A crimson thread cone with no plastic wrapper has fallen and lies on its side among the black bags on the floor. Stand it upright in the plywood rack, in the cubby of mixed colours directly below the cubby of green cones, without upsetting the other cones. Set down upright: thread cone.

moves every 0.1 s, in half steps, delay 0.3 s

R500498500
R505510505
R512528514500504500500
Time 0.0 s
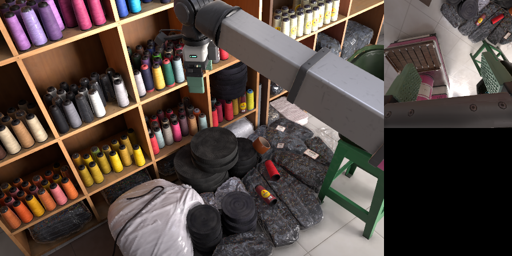C542 R494626433500600499523500597094e511582417

R520548524498506500500
R528562534498508500500
R535574541498510500500
R540580546498512500500
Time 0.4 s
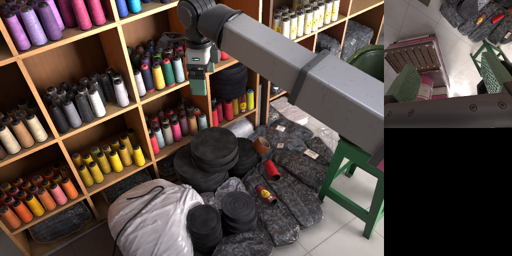C542 R495629435500600499524501597094e512585418

R541584551498514498500
R542584549498516498500
R542584549498518500500
R542582549496518499500
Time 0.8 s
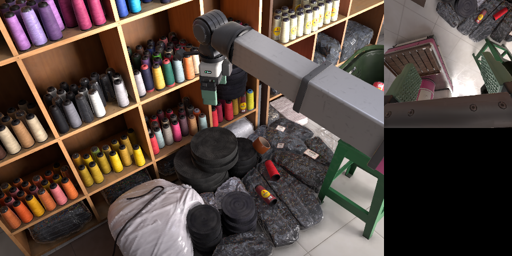C542 R503647445500600497532503595094e518599427

R541582551496518497500
R542584549496518497500
R542584549496520497500
R542584549496520497500
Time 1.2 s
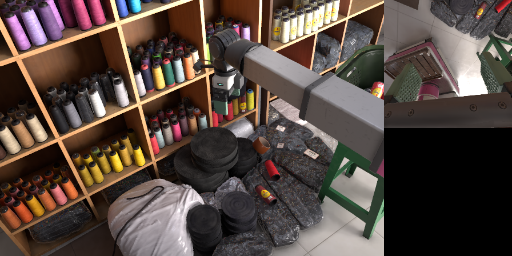C542 R511664454501600495543504590094e526616437

R540584548496520497500
R540582546496520497500
R540584546498522498500
R540584546497522495500
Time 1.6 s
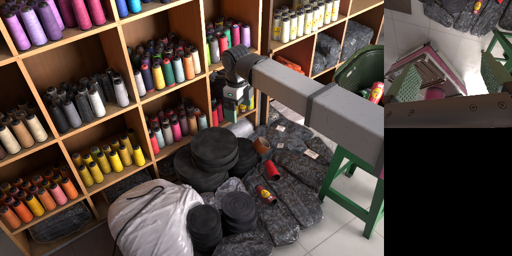C542 R521683465501600492556506583094e534632449

R540584548497522495500
R540586548497522495500
R538586544497522495500
R538586544497520495500
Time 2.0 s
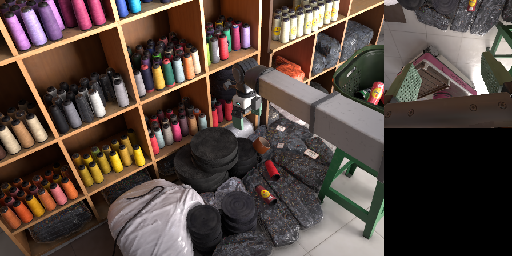C542 R530704477502599488570507571094e541649460

R538588544496520497500
R536588544496520497500
R536586544497522495500
R537588542497520493500
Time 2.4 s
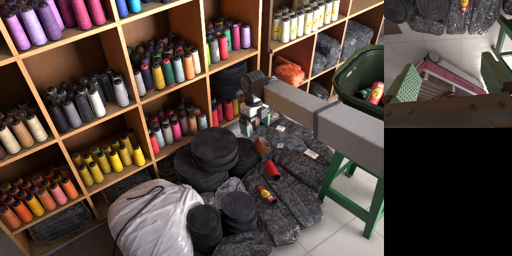C542 R539723487503599485581506559094e547667471

R537588542497520495500
R535590541499518496500
R533590541499518496500
R535590539497518495500
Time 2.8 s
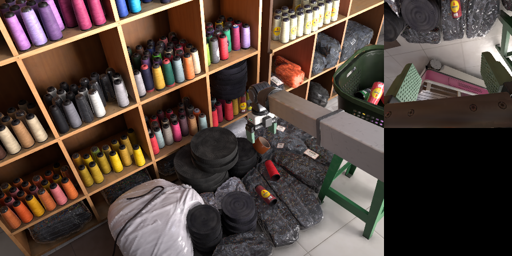C542 R546741495504598482588505547094e554685482

R533590539497516495500
R531592539499514496500
R532594537499514496500
R530592534499514496500
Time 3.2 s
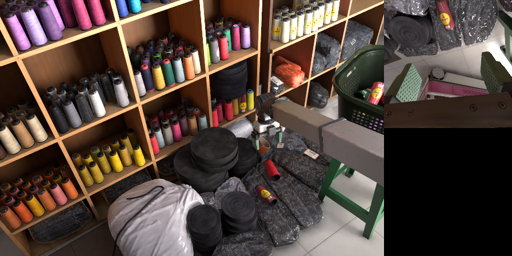C542 R555764505504598479594503533094e560704492

R529592532499512496500
R527588532498510498500
R523582529
R520572524500502500500
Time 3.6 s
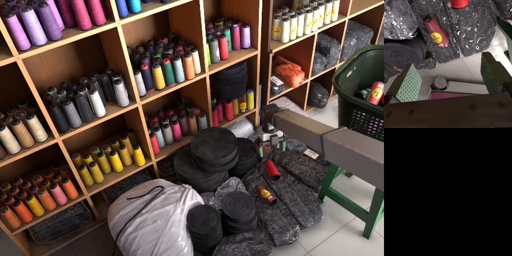C542 R561785513505597477597501523094e566724502

R517564519
R515554517
R512540514
R508532510
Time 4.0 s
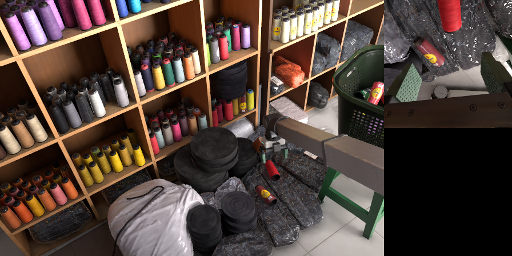C542 R566803518504597476598500519094e570741509

R505520505
hold
hold
hold
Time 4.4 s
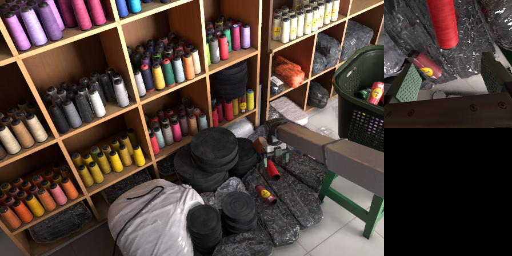C542 R569812521504597476598500519094e573751512

hold
hold
R498494500
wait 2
R500498502
R498512510
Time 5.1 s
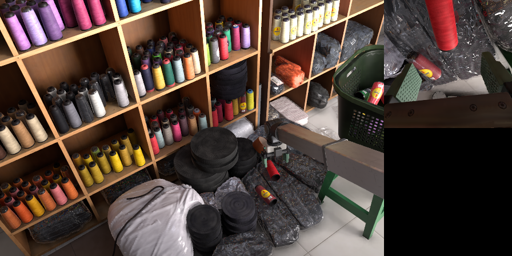C542 R569812521504597476598500519094e573752512

R496530520
R493548525500502498500
R493556525498502498500
R494558519
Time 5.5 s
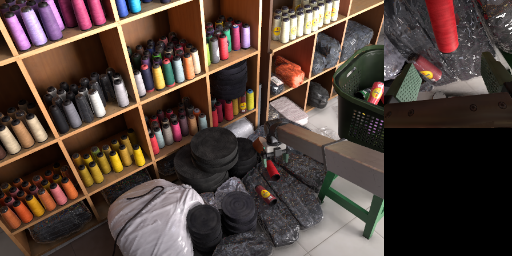C542 R568814523504597476598500519094e573753513

R497554514500500500489
R499546508
R499538504500500500485
R500528502
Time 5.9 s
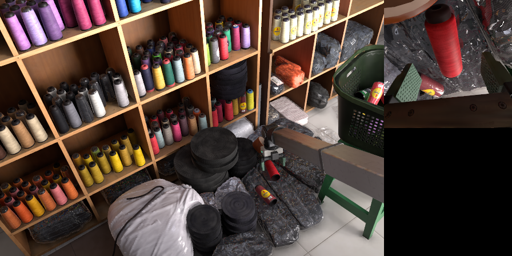C542 R567826527505597475598500518094e571764519

R500520500
R500508500
R500500500
R500496500500500500460
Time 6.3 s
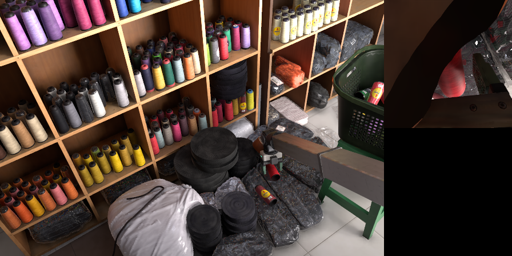C542 R567835528505597475598500518071e571773521

R500498500500500500460
R500498500500500500460
R500498500500500500490
R500498500500500500490
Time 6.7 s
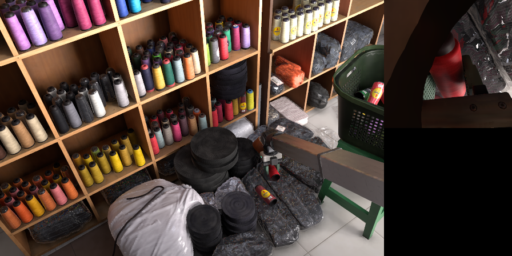C542 R567836528505597475598500518043e571774521

R500498500500500500490
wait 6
R500474500
R498446500
R498420502504500503500
R495406505507500503500
R492392511511498506500
R488388512515496509500
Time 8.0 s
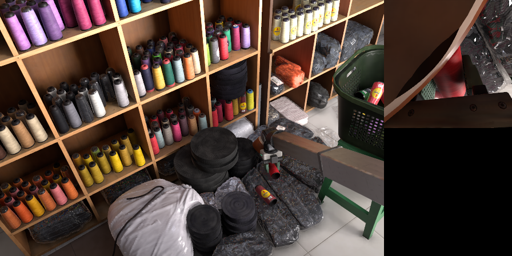C542 R567831528505597475598500518042e571770521

R484386517518494514500
R484388521522494514500
R480388529526494515500
R478390532529494518500
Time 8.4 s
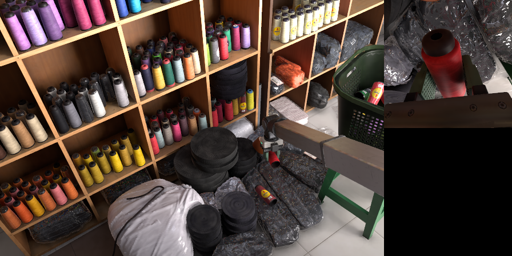C542 R565809531500599483598503520042e571749518

R475392534531492518500
R475394536533492519500
R474400538533492517500
R476402538535492517500
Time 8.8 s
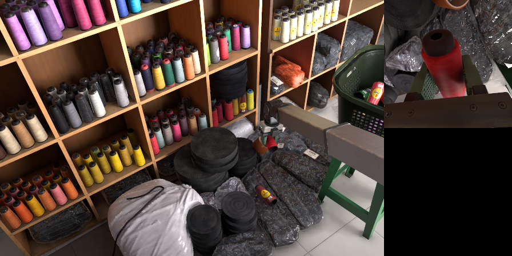C542 R561786536489599501596510526042e573726515

R479404537535492517500
R480404539535494517500
R480406541536494515500
R480408539536494515500
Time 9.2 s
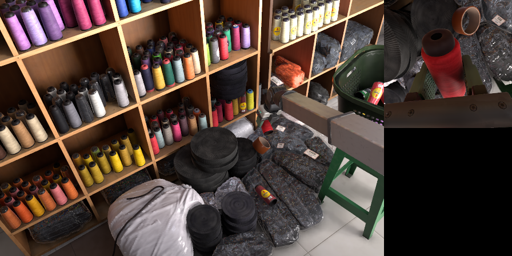C542 R556764545476594524593515535042e574709511

R482406541536494513500
R484406544536494513500
R483404546536496513500
R483400548538496513500
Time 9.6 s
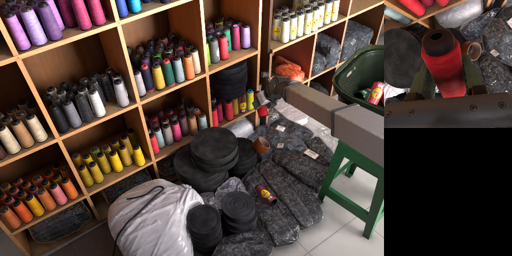C542 R552745553464581545589515543042e576697509

R482400552539496511500
R483400558537496511500
R481402566535498511500
R480408572533498510500
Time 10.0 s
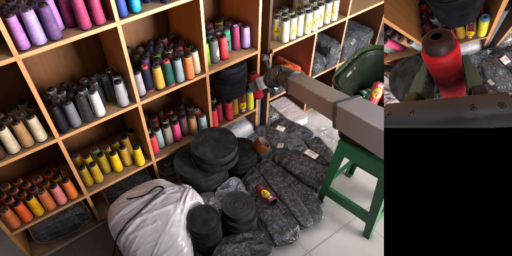C542 R548724563455562564586511550042e577686510

R477420579529500508500
R474432583525500507500
R474452581519500506500
R476470575514500503500
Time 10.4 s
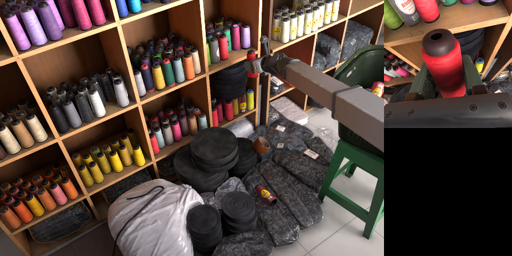C542 R545707575450543575584505553042e575678517

R477484565510500502500
R480492553508500501500
R484498542
R488500530504500501500
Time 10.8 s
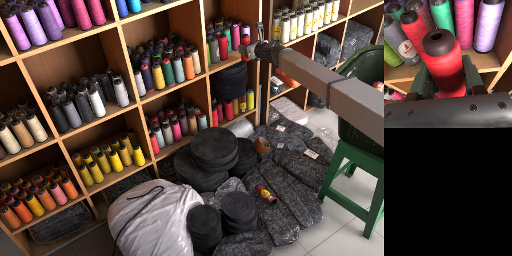C542 R539694595448527581584500554042e571675532

R493498515
hold
hold
hold
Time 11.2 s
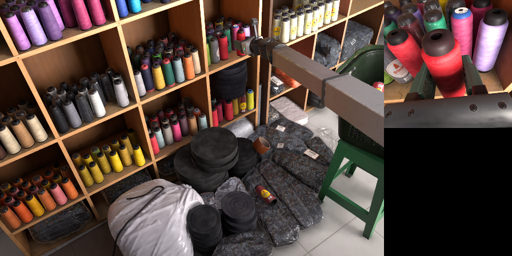C542 R535694605448524582584498554042e567677542

R498496500
R497498504
R495498507
R494498509
R494498509
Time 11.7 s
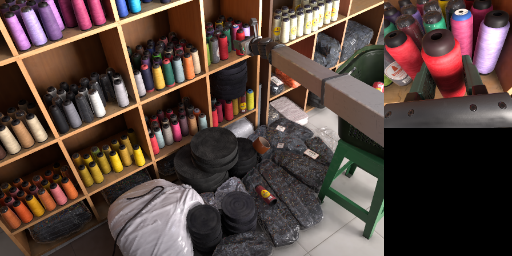C542 R535694606448523582584498554042e567677542

R494498509
R495500507500500502500
R497500507
R496500509
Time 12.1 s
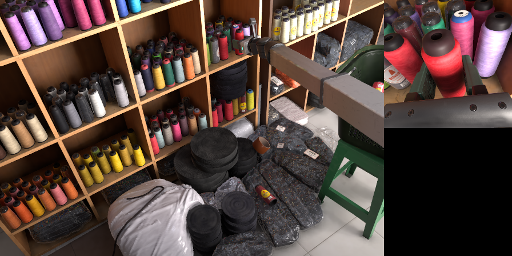C542 R534695608448523582584498554042e566677544

R494500509
R495502507
R495504505
R497504504
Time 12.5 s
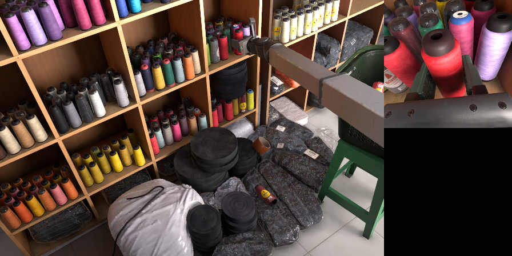C542 R533695610448523582584499554042e565678546

R498504502
R500502500
R500502498
R500502498
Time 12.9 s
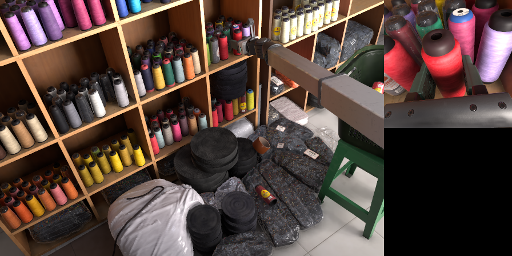C542 R532697611448523582584499554042e564679548

R498502500
R498502500
R500496500
R498496500
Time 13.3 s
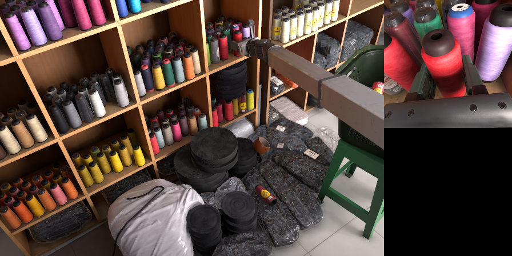C542 R532698611448523582584499554042e565681548

hold
hold
hold
hold
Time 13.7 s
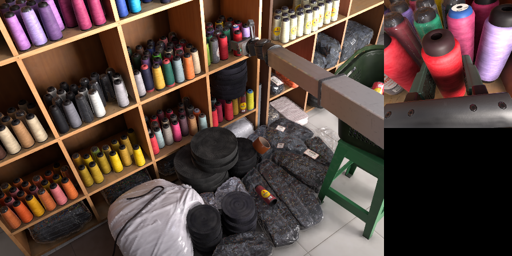C542 R532698611448523582584499554042e565681548

R500496498500500500514
hold
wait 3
R503496493
R509492483
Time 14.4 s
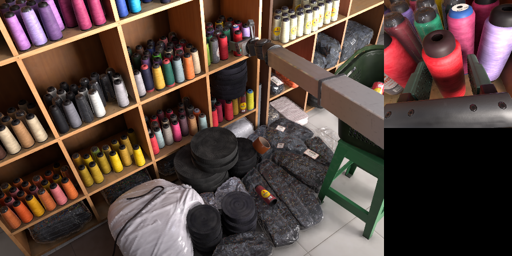C542 R532698611448523582584499554056e564681548

R519486467
R527482452500500500519
R538480438
R544478431500500500536
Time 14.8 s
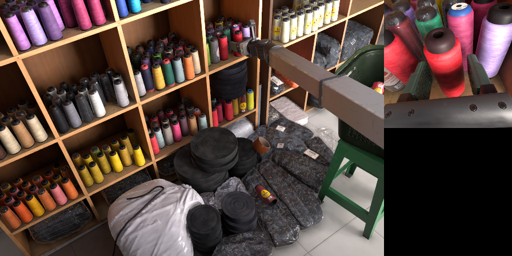C542 R534697609448523582584499554056e565680547

R541478435
R535480444
R524484460
R513488474
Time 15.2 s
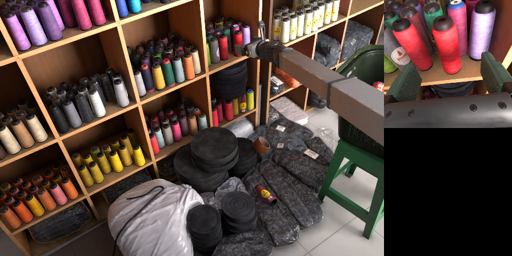C542 R541694598448523582584499554094e573677534

R507492487
hold
hold
hold
